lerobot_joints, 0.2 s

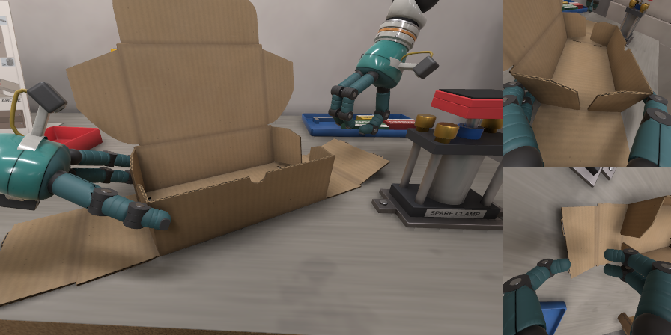R joints 85 82 -80 81 122 -72 -87, 507 -364 65, -4 38 -92, -11 92 38, 43, tips 0 -31 130, 12 30 131, -12 30 130. L joints 74 55 -75 98 136 -28 26, 471 -17 42, 2 -89 -45, -98 -10 16, 126, tips 0 87 138, 12 -87 139, -12 -83 141. Torso joints 448. Base. Head -22 27. Camera 190 -35 200, 83 -34 -45, -38 -92 0
{"right_j1.pos": 85.0, "right_j2.pos": 82.2, "right_j3.pos": -80.3, "right_j4.pos": 80.5, "right_j5.pos": 122.5, "right_j6.pos": -71.6, "right_j7.pos": -87.1, "right_grip.pos": 34, "right_thumb_x.pos": 0.0, "right_thumb_y.pos": -30.8, "right_thumb_z.pos": 129.5, "right_index_x.pos": 11.5, "right_index_y.pos": 29.7, "right_index_z.pos": 130.8, "right_middle_x.pos": -11.5, "right_middle_y.pos": 29.8, "right_middle_z.pos": 130.2, "left_j1.pos": 74.0, "left_j2.pos": 54.8, "left_j3.pos": -75.1, "left_j4.pos": 97.9, "left_j5.pos": 136.0, "left_j6.pos": -27.8, "left_j7.pos": 26.3, "left_grip.pos": 100, "left_thumb_x.pos": 0.0, "left_thumb_y.pos": 86.8, "left_thumb_z.pos": 138.1, "left_index_x.pos": 11.5, "left_index_y.pos": -86.9, "left_index_z.pos": 139.0, "left_middle_x.pos": -11.5, "left_middle_y.pos": -83.0, "left_middle_z.pos": 141.5, "t1.pos": 448.0, "forward.pos": 0.0, "left.pos": 0.0, "turn_left.pos": 0.0, "pan.pos": -22.5, "tilt.pos": 26.6}

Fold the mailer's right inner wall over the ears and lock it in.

{"right_j1.pos": 82.5, "right_j2.pos": 81.6, "right_j3.pos": -79.1, "right_j4.pos": 76.9, "right_j5.pos": 126.2, "right_j6.pos": -72.1, "right_j7.pos": -91.8, "right_grip.pos": 35, "right_thumb_x.pos": 0.0, "right_thumb_y.pos": -31.3, "right_thumb_z.pos": 129.8, "right_index_x.pos": 11.5, "right_index_y.pos": 29.8, "right_index_z.pos": 130.2, "right_middle_x.pos": -11.5, "right_middle_y.pos": 30.1, "right_middle_z.pos": 130.3, "left_j1.pos": 73.9, "left_j2.pos": 54.7, "left_j3.pos": -75.0, "left_j4.pos": 97.8, "left_j5.pos": 136.0, "left_j6.pos": -27.8, "left_j7.pos": 26.2, "left_grip.pos": 100, "left_thumb_x.pos": 0.0, "left_thumb_y.pos": 80.8, "left_thumb_z.pos": 142.1, "left_index_x.pos": 11.5, "left_index_y.pos": -73.9, "left_index_z.pos": 146.0, "left_middle_x.pos": -11.5, "left_middle_y.pos": -74.0, "left_middle_z.pos": 145.5, "t1.pos": 448.0, "forward.pos": 0.0, "left.pos": -0.1, "turn_left.pos": 0.0, "pan.pos": -22.5, "tilt.pos": 26.6}
